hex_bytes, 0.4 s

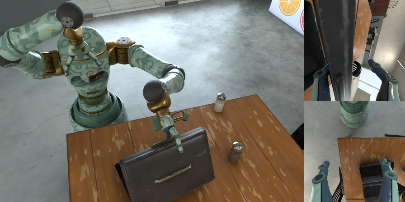R -204 474 587, 0 100 0, 95 0 32, 83, tips 0 -50 96, 0 49 97. L 64 558 359, 33 43 -84, 18 -90 -39, 43, tips 0 29 97, 0 -24 96. Camera 1509, 0 72 70, 100 0 0

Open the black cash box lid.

7FD7FC80180080080000080080080080080080082A920A7767D7FD81B74E8008008008007C180D
